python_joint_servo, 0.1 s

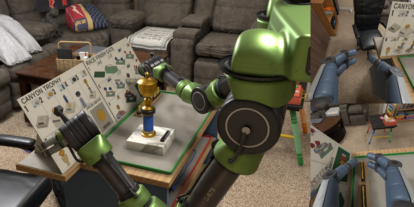R joints 34 44 57 -17 -36 131, 678 -759 929, 0 -85 -53, -100 0 0, 22, tips 0 -20 145, 12 19 146, -12 19 146. L joints 0 17 123 48 -91 82, 647 121 1029, 80 -15 -58, -18 -98 1, 26, tips 0 22 145, 12 -21 146, -12 -21 146. Torso joints 526. Base. Camera -7 953 1614, 34 -85 -41, -93 -37 -1
right.servo_j([0.594, 0.761, 0.998, -0.293, -0.634, 2.279])
right.gripper.move(0.022)
right.move_thumb(0.000, -0.020, 0.145)
right.move_index(0.012, 0.019, 0.146)
right.move_middle(-0.012, 0.019, 0.146)
left.servo_j([0.002, 0.300, 2.148, 0.841, -1.585, 1.437])
left.gripper.move(0.026)
left.move_thumb(0.000, 0.022, 0.145)
left.move_index(0.012, -0.021, 0.146)
left.move_middle(-0.012, -0.021, 0.146)
torso.move(0.526)
base.move(0.000, 0.000, 0.000)

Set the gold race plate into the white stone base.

right.servo_j([0.597, 0.759, 1.002, -0.286, -0.635, 2.273])
left.servo_j([-0.002, 0.298, 2.155, 0.836, -1.586, 1.440])
left.move_index(0.012, -0.022, 0.146)
base.move(0.009, 0.015, 0.000)
